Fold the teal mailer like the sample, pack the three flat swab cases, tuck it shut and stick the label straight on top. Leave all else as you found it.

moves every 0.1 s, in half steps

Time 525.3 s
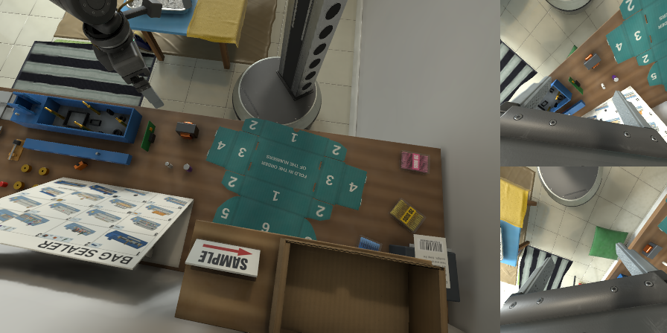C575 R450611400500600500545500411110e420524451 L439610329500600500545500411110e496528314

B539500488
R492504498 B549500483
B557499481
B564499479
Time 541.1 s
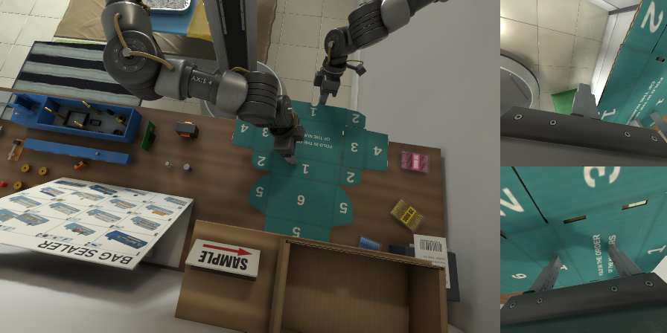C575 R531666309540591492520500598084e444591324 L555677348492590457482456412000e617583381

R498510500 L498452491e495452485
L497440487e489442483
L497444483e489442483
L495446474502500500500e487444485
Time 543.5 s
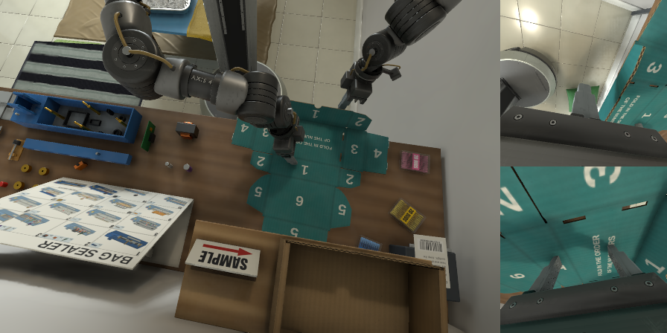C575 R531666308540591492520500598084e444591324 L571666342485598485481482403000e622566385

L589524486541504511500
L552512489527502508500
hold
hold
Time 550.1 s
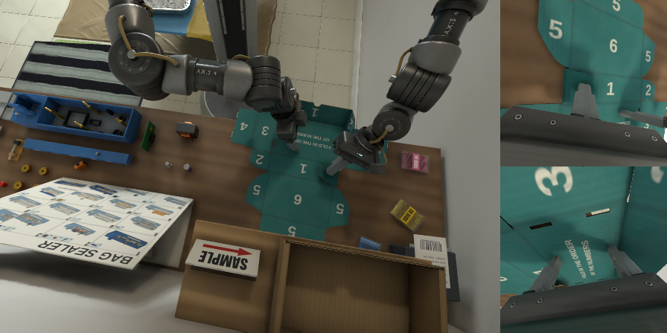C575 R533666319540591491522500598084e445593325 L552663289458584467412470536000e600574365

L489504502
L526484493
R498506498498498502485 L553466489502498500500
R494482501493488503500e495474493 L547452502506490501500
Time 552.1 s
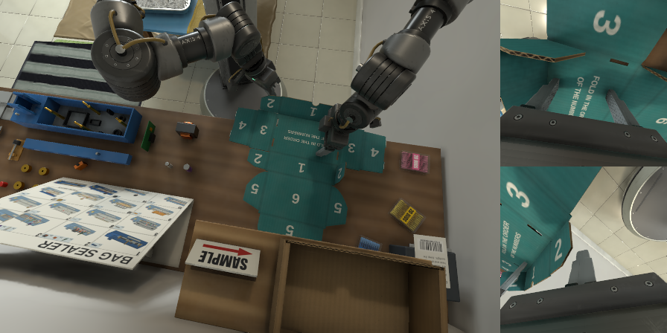C575 R514667355540591491437534570000e440589323 L550667315485599504479500402084e592574360

hold
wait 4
R500500498
hold
hold
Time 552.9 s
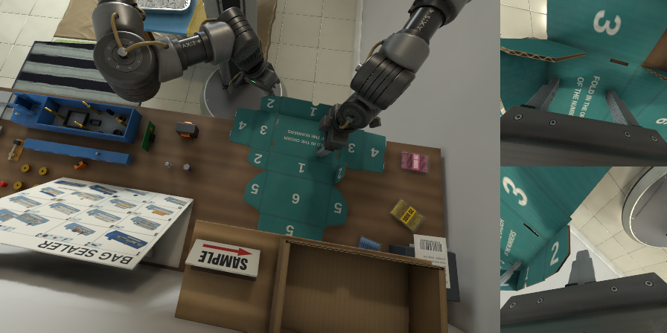C575 R514669355540591491434536566000e440590323 L550667315485599503479500402084e592574360

R485486464
R473474435500502500500
R469472426e437464487
R478480440
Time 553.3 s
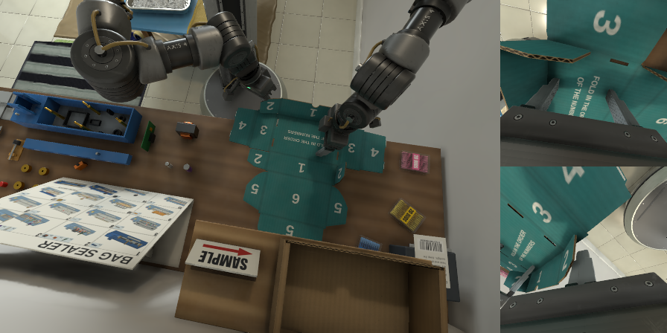C575 R510665346540591490435536567000e432586321 L550667315485599503479500402084e592574360

R497478446
R516472446
R535472452
R547480461
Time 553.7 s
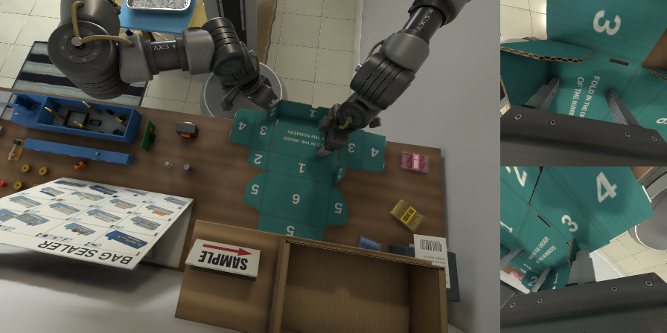C575 R511661337540591491435536567000e429582320 L550667315485599503479500402084e591574360

R556492475 L502510500
R558502488
R551510499500502500500
R541514507
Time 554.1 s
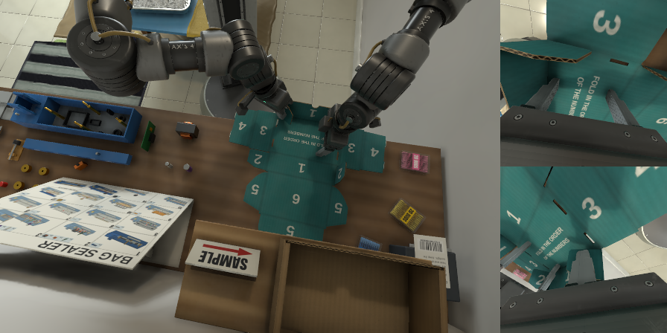C575 R522660333540591491435535567000e438582321 L550667315485599503479500402084e591574360

R532516513
R524514513
R514510509
R503504503
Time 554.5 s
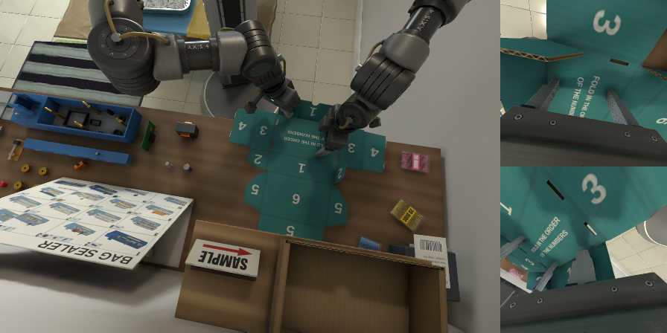C575 R527662335540591490435535567000e443584323 L550667315485599503479500402084e591574360

R486494491
R467484483
R444482484e444476486
R428486493500496500500
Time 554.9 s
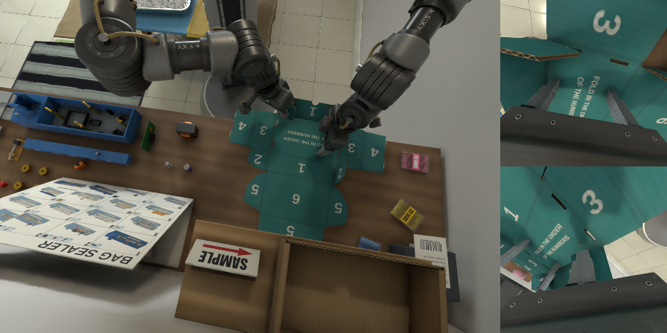C575 R523660334540591490435536567000e437582321 L550667315485599503479500402084e592574360

R408486482495486503500
R395484463492474509500 L502510500498502502500
R397486435488466510500 L502508500489502504500
R408494415488464510500 L502506500478502506500
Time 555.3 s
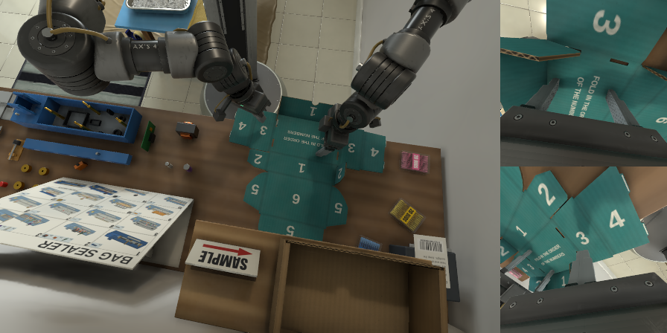C575 R505657329538592491427536558000e419577319 L550667315485599503479500402084e593574360

R427510401488464510500 L502504500470502508500
R446522397488464510500 L502502500468502507500
R470536412488462510500e487498501 L502504500470500508500
R489540438488466508500 L502504498476500507500
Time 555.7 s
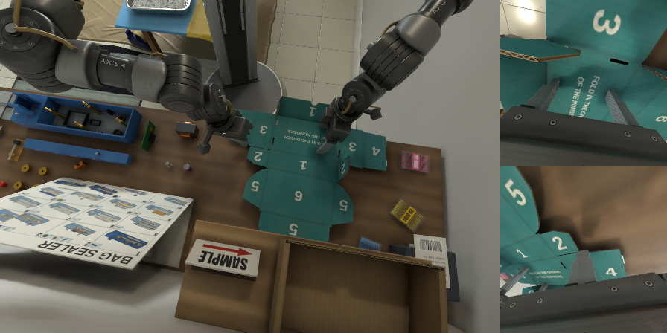C575 R491660309535594492412535533000e409576320 L550665315481597483479479404084e604575367

R503528466491476504500 L502508498485500505500
hold
R501504496
hold
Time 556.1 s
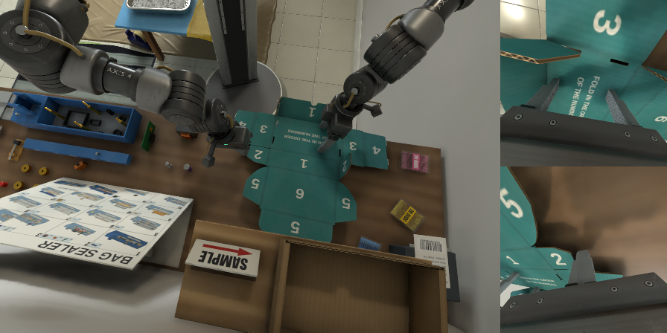C575 R491664305534594492409535522000e411576320 L550664316479595478480474406084e607576370

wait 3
R502502498
hold
hold
R502502498
hold
hold
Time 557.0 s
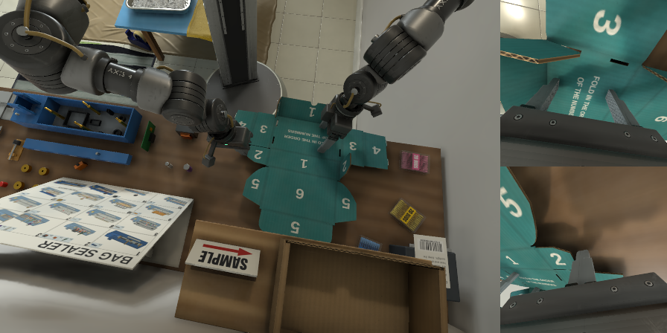C575 R491664305534594492409535522000e411577320 L550664316479595478480474406084e607576370

R509502494
R519502490500498500500
R520494492 L501512496500502500500
R517484496 L501514496506502499500
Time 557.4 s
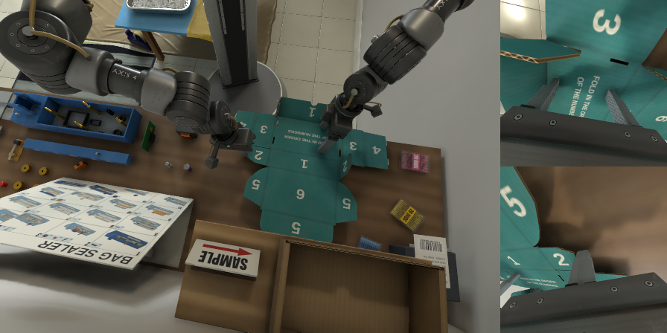C575 R493664304533594492408534521000e414577320 L550665316479595479480474405084e607576370

R521478496500500500500 L501516496515502497500
R526480493 L499518496522502494500
R537482488 L499520496526502495500
R548484484 L499520496524500495500
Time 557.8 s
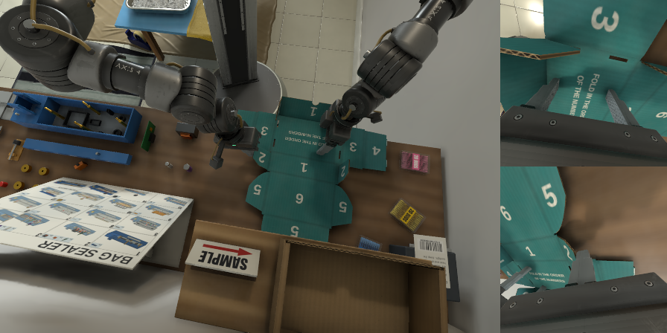C575 R498659303533594492408534521000e417574319 L550666315483598496478492403084e599575364

R555490483 L498518498519500496500
R557496482 L498518498513500499500
R555504483
R554514485
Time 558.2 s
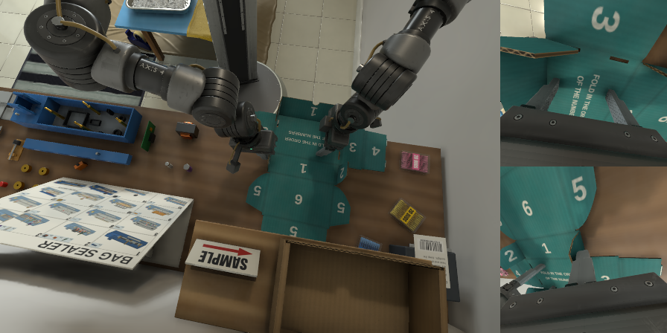C575 R508659300533594493408534521000e428574319 L550667315485599504479500402084e592575360

R550526486
R543536489
R544534487
R548526488
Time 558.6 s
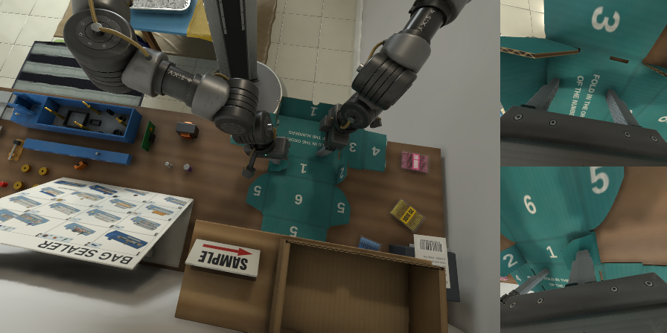C575 R517664298533594493408534521000e438578321 L550667315485599504479500402084e592575360

R539512490
R515504497
R473486502 L498512500500502500500
R443470510e432470485
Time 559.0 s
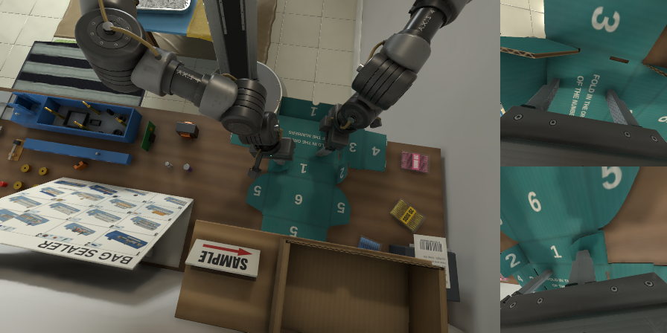C575 R517663298533594492408534521000e441578322 L550667315485599504479500402084e592575360

R424464512
R424466521
R427468546498500498500
R431468573495500497500
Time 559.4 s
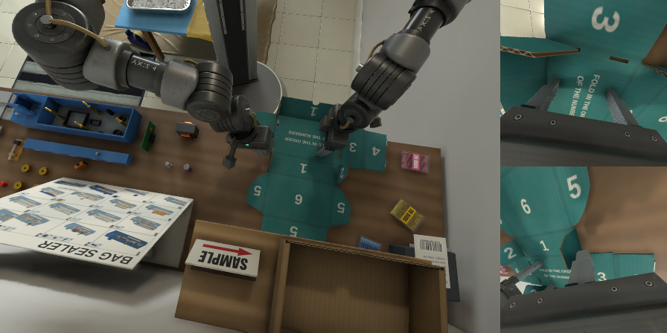C575 R503656304534593491409536521000e424573319 L550667315485599504479500402084e592575360

R431480596491498494500
R434496600491498494500
R435514603491498494500e433516508
R437524605491500494500e447524509
